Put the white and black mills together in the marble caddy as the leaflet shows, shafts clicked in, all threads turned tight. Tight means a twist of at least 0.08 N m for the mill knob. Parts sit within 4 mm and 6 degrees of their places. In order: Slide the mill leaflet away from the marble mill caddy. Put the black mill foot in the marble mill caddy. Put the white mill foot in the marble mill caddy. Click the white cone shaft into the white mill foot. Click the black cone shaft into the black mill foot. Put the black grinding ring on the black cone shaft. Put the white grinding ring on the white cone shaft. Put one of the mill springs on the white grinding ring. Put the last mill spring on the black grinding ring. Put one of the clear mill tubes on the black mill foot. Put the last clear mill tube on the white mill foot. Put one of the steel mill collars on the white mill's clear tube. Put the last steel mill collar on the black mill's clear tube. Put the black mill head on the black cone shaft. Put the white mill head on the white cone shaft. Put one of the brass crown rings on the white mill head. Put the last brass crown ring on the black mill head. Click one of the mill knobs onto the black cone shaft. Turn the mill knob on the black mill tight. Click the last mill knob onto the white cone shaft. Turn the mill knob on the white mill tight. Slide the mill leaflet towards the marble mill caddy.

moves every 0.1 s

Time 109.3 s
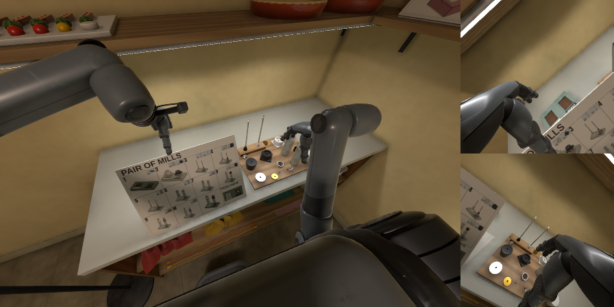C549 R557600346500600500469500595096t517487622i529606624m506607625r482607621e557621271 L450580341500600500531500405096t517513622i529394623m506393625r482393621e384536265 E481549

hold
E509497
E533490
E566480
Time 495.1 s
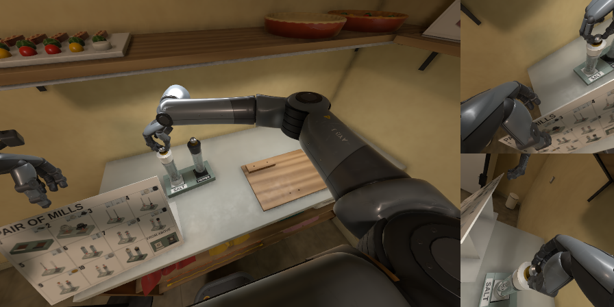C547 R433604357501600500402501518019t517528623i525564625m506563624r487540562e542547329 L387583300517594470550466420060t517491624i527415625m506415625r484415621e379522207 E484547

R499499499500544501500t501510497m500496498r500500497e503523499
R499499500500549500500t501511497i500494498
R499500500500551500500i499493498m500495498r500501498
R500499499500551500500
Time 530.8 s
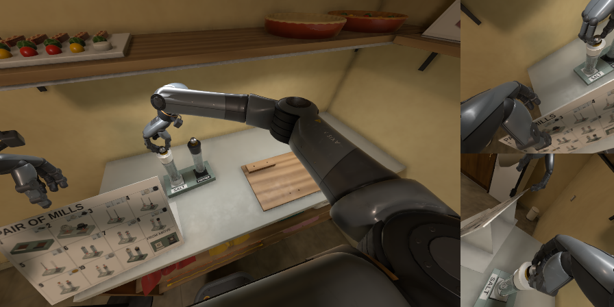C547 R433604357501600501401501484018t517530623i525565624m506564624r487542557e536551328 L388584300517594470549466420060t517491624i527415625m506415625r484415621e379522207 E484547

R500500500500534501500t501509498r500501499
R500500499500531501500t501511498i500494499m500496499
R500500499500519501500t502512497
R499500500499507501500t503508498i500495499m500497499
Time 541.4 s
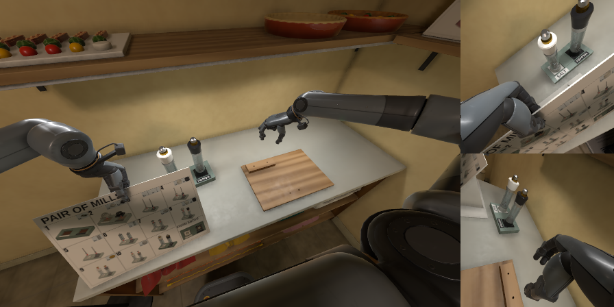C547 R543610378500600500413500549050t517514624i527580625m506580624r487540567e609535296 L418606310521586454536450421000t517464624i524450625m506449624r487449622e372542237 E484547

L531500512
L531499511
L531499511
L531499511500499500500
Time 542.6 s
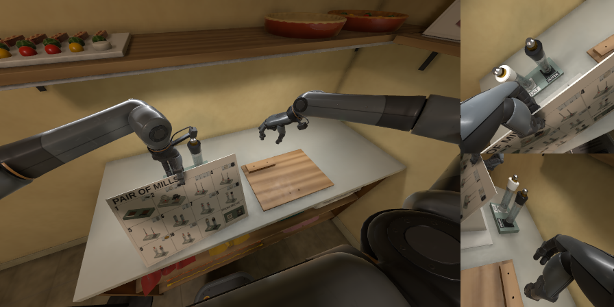C547 R543611378500600500413500549050t517514624i527580625m506580624r487540567e609535296 L458606325522586454538449422000t517464624i524450625m506449624r487449621e388552272 E484547

L514499505
L508500503
L503501501
L500502500
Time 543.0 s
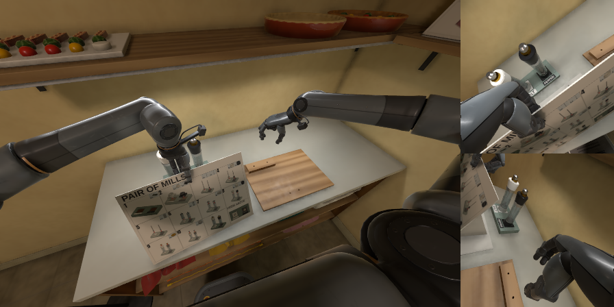C547 R543611378500600500413500549050t517514624i527580625m506580624r487540567e609535296 L463606327522586455538450422000t517464624i524450625m506448624r487449621e390553276 E484547

L500501499
hold
hold
hold
L500500500t502490497i500505498m500501500r500502499
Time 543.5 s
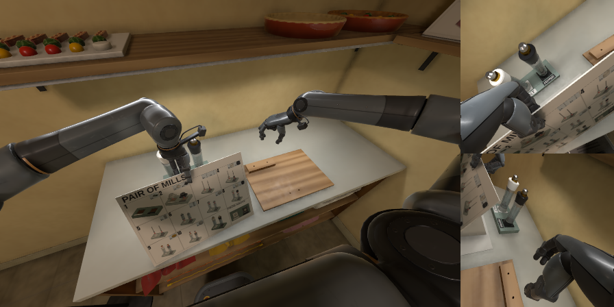C547 R543611378500600500413500549050t517514624i527580625m506580624r487540567e609535296 L464607327522586455538450422000t517464624i524449625m506448624r487449621e390553276 E484547

Lt500501500i500501500m500501500r500501500
L499494502501500500500i500499500m500499500r500499500
L497486505501499501500t500501500i500499500m500498500r500498500
L493476506502497501500t500501500i500498500m500497500r500497500
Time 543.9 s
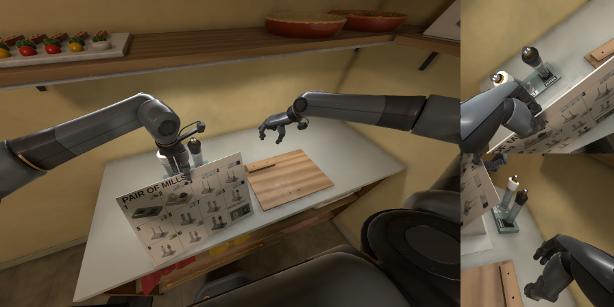C547 R543611378500600500413500549050t517514624i527580625m506580624r487540567e609535296 L463603329522587456539451422002t516466624i524447625m506447625r487447622e391552276 E484547

L488469504503495501500t500502500i500498500m500497500r500497500
L481466496505494502500t500508500i501484500m500491500r499491499
L475467486505493503500t500512500i502481499m500486500r499485500
L472471477505493503500t500516500i502482499m500482500r498482500
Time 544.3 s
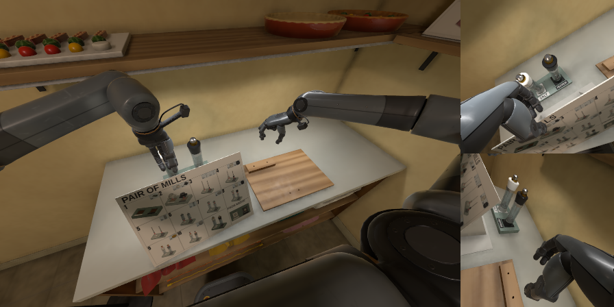C547 R543611378500600500413500549050t517514624i527580625m506580624r487540567e609535296 L455590327523590463547457423020t516473624i525435625m506438625r486438621e385544270 E484547

L472478473504494502500t500510500
L475485473502496501500t500504500r499493499
L479490477501498501500
L485494483501499501500r500499500
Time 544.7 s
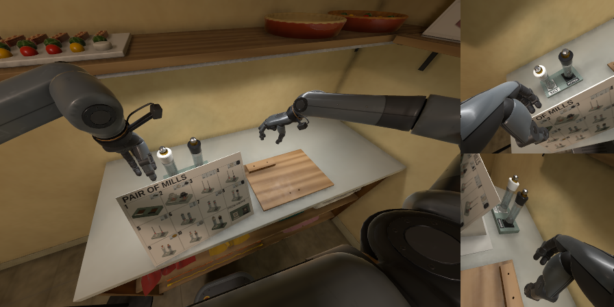C547 R543610378500600500413500549050t517514624i527580625m506580624r487540567e609535296 L443583315523593470553462424041t516482624i526425624m506425625r485425621e377539255 E484547

L491496489
L496498494
hold
hold
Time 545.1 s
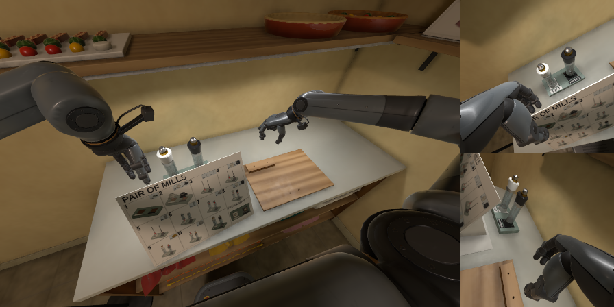C547 R543610378500600500413500549050t517514624i527580625m506580624r487540567e609535296 L442582313523593470553463424040t516482624i526425624m506425625r485425621e376538250 E484547

hold
hold
hold
hold
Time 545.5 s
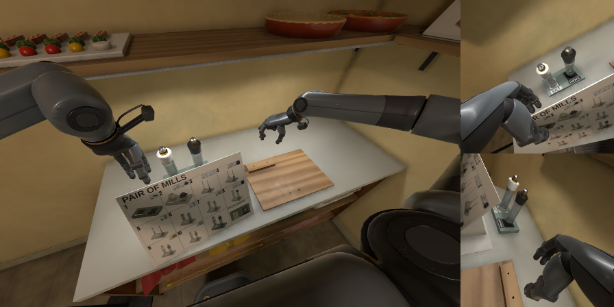C547 R543610378500600500413500549050t517514624i527580625m506580624r487540567e609535296 L442582313523593470553463424040t516482624i526425624m506425625r485425621e376538250 E484547

hold
hold
hold
hold
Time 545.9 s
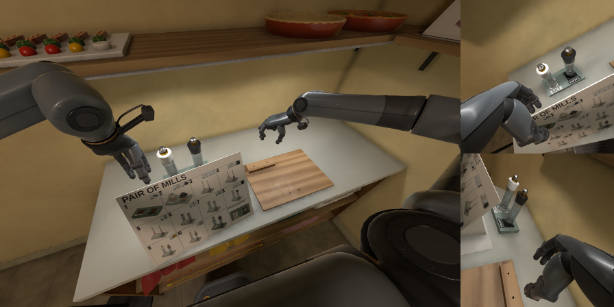C547 R543610378500600500413500549050t517514624i527580625m506580624r487540567e609535296 L442582313523593470553463424040t516482624i526425624m506425625r485425621e376538250 E484547

done
